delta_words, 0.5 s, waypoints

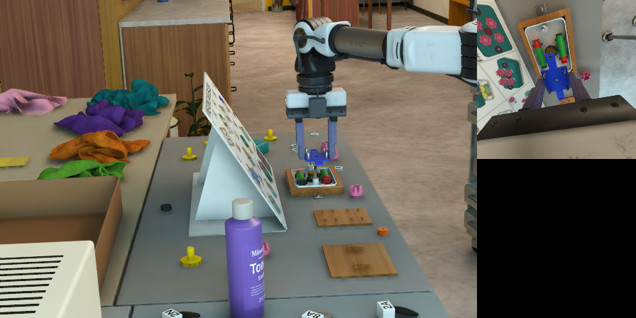R 133 416 1405, 0 100 -2, 100 0 1, 47. Base. Camera 497, -1 29 96, 100 4 0

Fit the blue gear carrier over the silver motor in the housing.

R left 3 down 11 away 42 tipaway 0 close 8 B500500500
